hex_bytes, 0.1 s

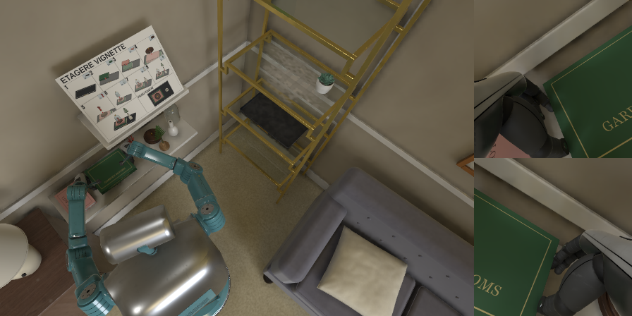R -518 1320 643, -14 98 -12, -62 1 78, 46, tips 11 16 124, 19 78 126, 4 78 125. L -674 1319 488, 12 98 14, 72 1 -70, 29, tips 12 -17 124, 14 -79 125, 6 -44 75. Base. Camera 2169, 5 89 44, 100 -5 0

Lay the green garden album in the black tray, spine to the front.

7D57487C97F27FA82E7F080F8027FE8008008008008008008278947D980180A831B20800800800800800800800800800800800800
